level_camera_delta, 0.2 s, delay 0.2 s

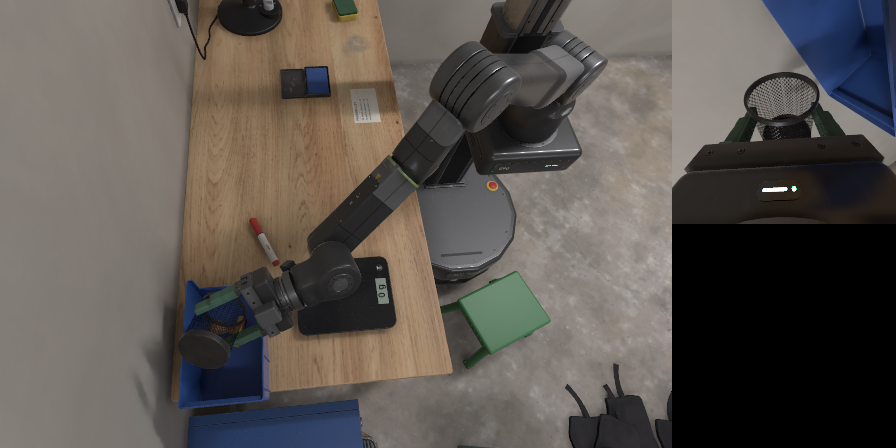R -172 692 125, -90 19 -38, 39 75 -54, 77. Camera 902, 4 91 42, 100 -5 0

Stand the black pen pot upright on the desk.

R491494601552506514491
